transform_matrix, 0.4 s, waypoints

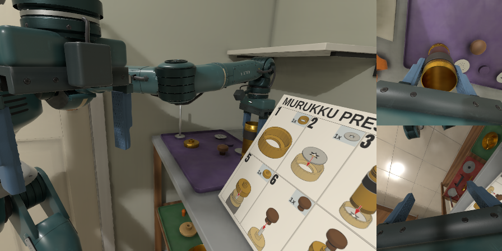R 416 15 230, 0 0 -100, 0 100 0, 110. L 465 565 115, 0 0 -100, -81 59 0, 59. Camera 628 -105 330, -50 82 -28, 85 53 3
right matrix: -1.000 0.000 0.000 0.416 0.000 1.000 0.000 0.015 0.000 0.000 -1.000 0.230; gripper: 0.110
left matrix: -0.589 -0.808 -0.004 0.465 -0.808 0.589 0.003 0.565 0.000 0.005 -1.000 0.115; gripper: 0.059

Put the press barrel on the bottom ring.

right matrix: -1.000 0.001 0.000 0.416 0.001 1.000 0.000 0.015 0.000 0.000 -1.000 0.230
left matrix: -0.563 -0.826 -0.005 0.467 -0.826 0.563 0.001 0.571 0.001 0.004 -1.000 0.114; gripper: 0.044
